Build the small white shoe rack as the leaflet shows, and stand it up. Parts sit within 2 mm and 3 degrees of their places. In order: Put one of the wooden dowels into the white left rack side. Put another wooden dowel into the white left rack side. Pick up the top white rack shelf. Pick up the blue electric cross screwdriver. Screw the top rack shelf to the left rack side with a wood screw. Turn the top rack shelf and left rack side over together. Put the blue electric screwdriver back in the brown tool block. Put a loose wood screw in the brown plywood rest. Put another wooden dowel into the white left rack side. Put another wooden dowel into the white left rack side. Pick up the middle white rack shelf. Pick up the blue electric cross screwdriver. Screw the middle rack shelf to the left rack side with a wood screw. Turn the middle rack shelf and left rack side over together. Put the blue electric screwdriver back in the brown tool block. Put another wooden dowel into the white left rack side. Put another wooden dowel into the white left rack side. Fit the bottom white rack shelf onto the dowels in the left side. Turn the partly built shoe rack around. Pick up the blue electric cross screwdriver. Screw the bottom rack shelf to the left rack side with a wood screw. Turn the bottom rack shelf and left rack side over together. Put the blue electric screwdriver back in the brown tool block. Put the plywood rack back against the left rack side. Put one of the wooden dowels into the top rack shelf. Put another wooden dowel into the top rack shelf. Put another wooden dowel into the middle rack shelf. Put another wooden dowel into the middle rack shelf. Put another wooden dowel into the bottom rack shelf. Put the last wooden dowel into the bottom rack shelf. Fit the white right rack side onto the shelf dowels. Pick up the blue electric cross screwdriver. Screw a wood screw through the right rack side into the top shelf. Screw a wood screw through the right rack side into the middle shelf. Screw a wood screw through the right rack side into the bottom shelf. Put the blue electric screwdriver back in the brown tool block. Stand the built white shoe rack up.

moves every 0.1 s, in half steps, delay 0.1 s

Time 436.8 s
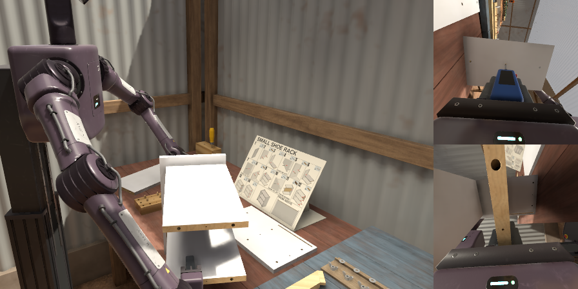C518 R483639426488500599500600500016e435571399 L477639535517500401500400500042e411573615

L498494468
hold
hold
L498494468
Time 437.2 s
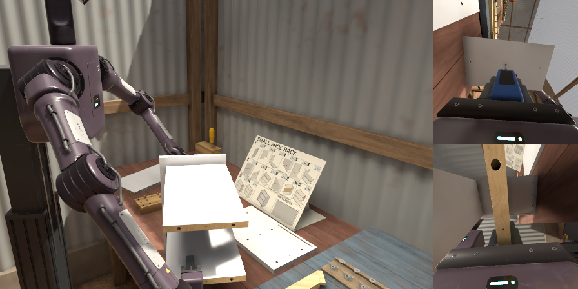C518 R483639426488500599500600500016e435571399 L477639535517500401501400500042e411573615

hold
L498494468
hold
hold
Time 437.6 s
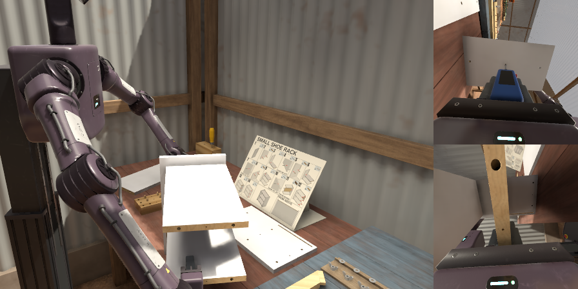C518 R483639426488500599500600500016e435571399 L477639534517500401501400500042e411573615

hold
L498494468
hold
hold
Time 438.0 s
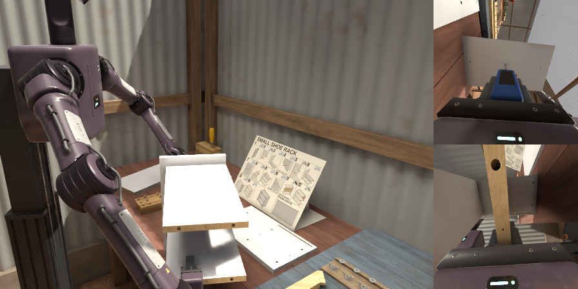C518 R483639426488500599500600500016e435571399 L477639534517500401501400500042e411573615

L498494468
hold
hold
hold
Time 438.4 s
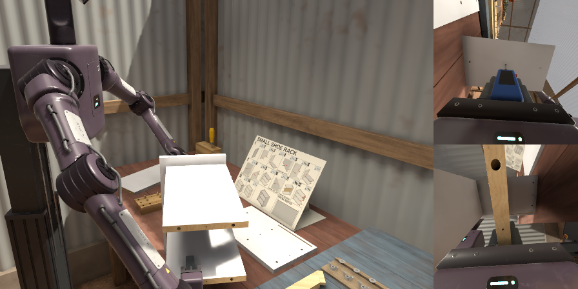C518 R483639426488500599500600500016e435571399 L477639534517500401501400500042e411573615

L498494468
hold
hold
hold
